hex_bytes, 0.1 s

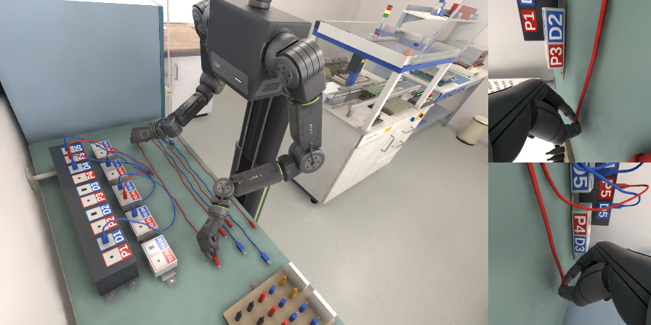R -340 721 898, -48 68 55, -79 -6 -61, 0, tips 12 31 104, 13 48 105, 5 37 57, -8 35 50, -18 33 45. L 38 727 408, 41 68 -61, 79 7 61, 0, tips 12 -30 104, 14 -47 105, 5 -37 54, -8 -35 49, -18 -34 44. Base. Camera 743, 12 64 76, 98 -18 0

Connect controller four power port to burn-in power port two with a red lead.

7CF7CA7BF81E8717E3FFF8008008008008008008008008008008008008008008007DB7C178C7FD8A17F6FFF800800800800800800800800800801802812800800800800800800
